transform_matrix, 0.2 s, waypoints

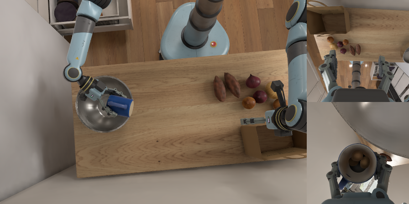R 527 -488 201, 60 67 -43, -75 30 -59, 79. L 628 0 418, 0 0 -100, 0 -100 0, 104. Camera 613 -349 1206, -9 1 -100, 9 100 0
right matrix: 0.270 -0.751 0.603 0.527 -0.676 0.298 0.674 -0.488 -0.686 -0.589 -0.427 0.201; gripper: 0.079
left matrix: 1.000 0.000 0.001 0.628 0.000 -1.000 -0.001 0.000 0.001 0.001 -1.000 0.418; gripper: 0.104

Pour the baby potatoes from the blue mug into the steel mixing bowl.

right matrix: 0.255 -0.694 0.673 0.530 -0.591 0.439 0.677 -0.496 -0.765 -0.570 -0.298 0.206; gripper: 0.069
left matrix: 1.000 0.000 0.002 0.628 0.000 -1.000 -0.001 0.000 0.002 0.001 -1.000 0.418
